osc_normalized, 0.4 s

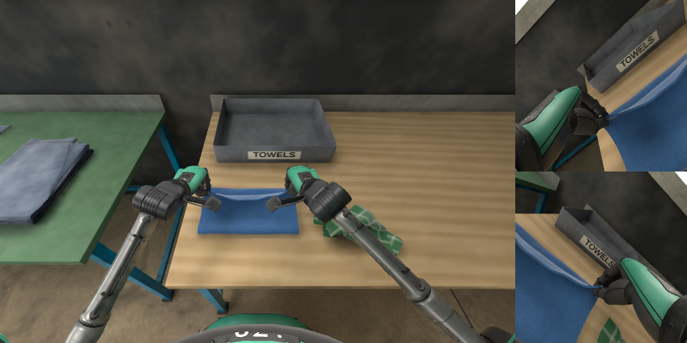R 461 -99 89, 26 3 -97, 96 14 26, 0, tips 17 42 125, 22 54 126, 3 53 126, -13 47 122, -28 49 109. L 462 157 88, 26 -3 -96, -96 13 -27, 0, tips 16 -39 125, 22 -52 126, 3 -45 125, -13 -47 121, -28 -49 110. Base. Head 0 45. Camera 105 0 569, 67 0 -74, 0 -100 0

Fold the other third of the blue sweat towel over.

[0.025, -0.002, -0.014, -0.022, 0.171, 0.000, 1.00, 0.000, 0.000, 0.000, 0.000, 0.000, 0.000, 0.000, 0.000, 0.000, 0.000, 0.000, 0.000, 0.000, 0.000, 0.000, 0.025, 0.002, -0.010, 0.014, 0.159, 0.002, 1.00, 0.000, 0.000, 0.000, 0.000, 0.000, 0.000, 0.000, 0.000, 0.000, 0.000, 0.000, 0.000, 0.000, 0.000, 0.000, 0.000, 0.000, 0.000, 0.000, 0.000]
